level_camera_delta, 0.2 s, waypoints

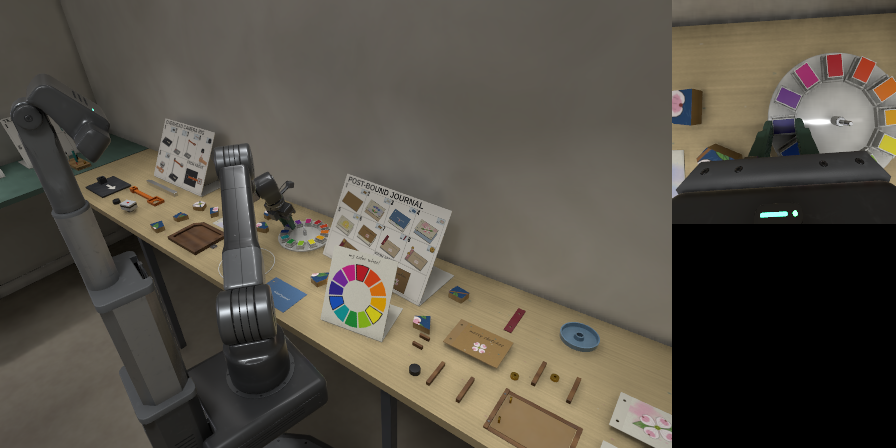R -250 895 1465, 22 94 28, 79 0 -62, 31. Base. Camera 928, -4 53 85, 100 7 0

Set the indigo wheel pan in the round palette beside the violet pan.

R500501500500500500512 B500500500
